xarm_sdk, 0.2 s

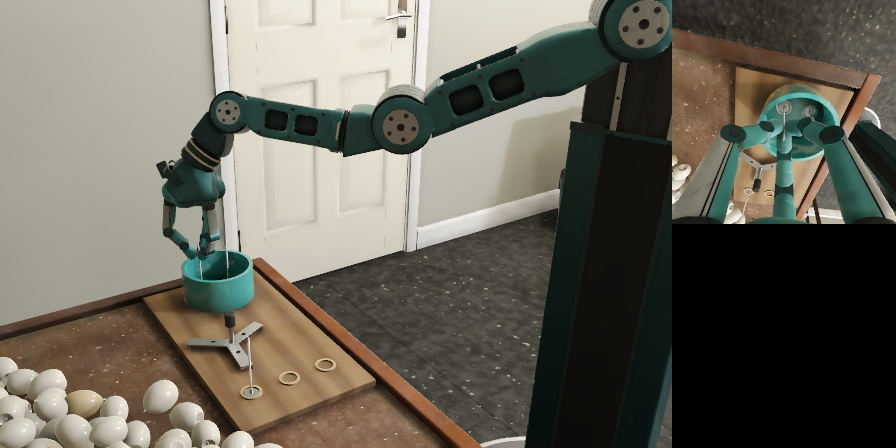R 410 -543 101, 0 0 -100, -79 62 0, 3, tips 0 -11 152, 8 5 151, -8 4 151. Camera 1100 284 624, -72 -56 -41, -62 79 0
arm.set_servo_cartesian([409.8, -543.4, 100.5, -180.0, 0.2, -128.2])
arm.set_gripper_position(18)
arm.move_thumb(0.0, -11.2, 151.7)
arm.move_index(8.4, 4.8, 151.0)
arm.move_middle(-7.6, 4.4, 151.4)

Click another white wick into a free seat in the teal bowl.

arm.set_servo_cartesian([409.9, -543.6, 109.0, -180.0, 0.2, -128.2])
arm.set_gripper_position(57)
arm.move_thumb(0.0, -13.6, 151.6)
arm.move_index(11.4, 6.9, 151.0)
arm.move_middle(-12.1, 6.9, 151.4)
